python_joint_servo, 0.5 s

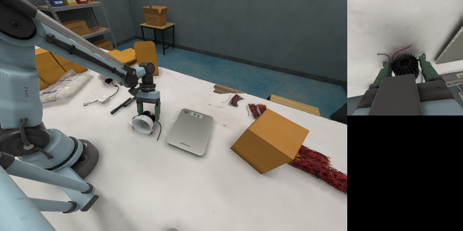R joints 10 34 139 -17 112 -28, 309 -113 38, -42 -20 -89, 27 -96 9, 76. Camera 66 -400 463, 55 34 -76, 52 -85 0
arm.servo_j([0.173, 0.596, 2.428, -0.299, 1.957, -0.488])
arm.gripper.move(0.076)

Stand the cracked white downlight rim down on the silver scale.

arm.servo_j([0.174, 0.551, 2.387, -0.296, 1.947, -0.477])
arm.gripper.move(0.058)
